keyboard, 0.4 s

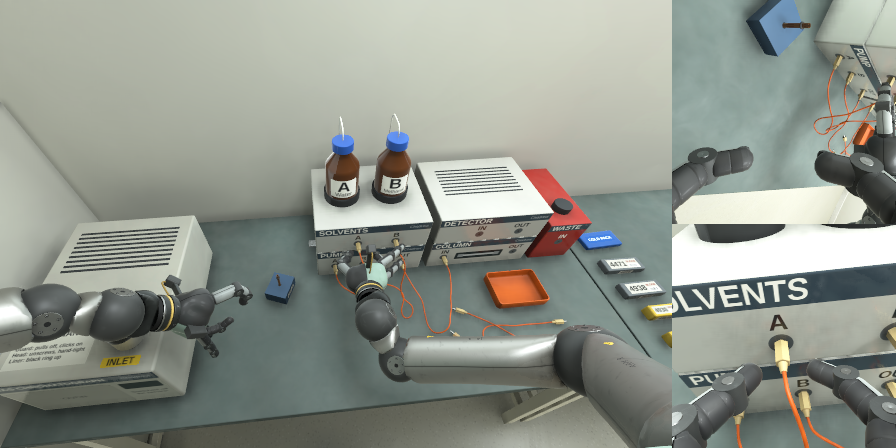R 62 651 475, -5 38 92, 100 0 6, 32, tips 0 -25 145, 23 102 130, 0 24 146, -23 101 131. L -201 618 305, 56 74 39, 60 -68 43, 40, tips 0 29 129, 23 -98 133, 0 -28 131, -23 -101 130. Base. Camera 799, 0 75 66, 100 0 0

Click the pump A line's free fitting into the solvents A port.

R> d11 r26 s41 q1 l1 z4
